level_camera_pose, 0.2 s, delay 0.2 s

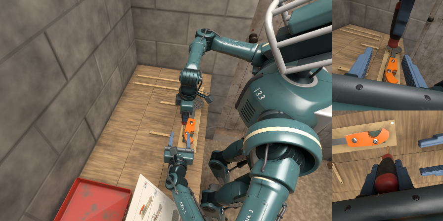R 88 652 546, 0 100 -1, -12 -1 -99, 29. L 65 691 469, 11 8 99, 99 0 -11, 56. Base. Camera 878, 1 75 66, 100 -1 0
R522663387500600499488499401029 L516673367511508599599500489056 B500500500

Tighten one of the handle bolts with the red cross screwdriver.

R527662396501600499488499401000
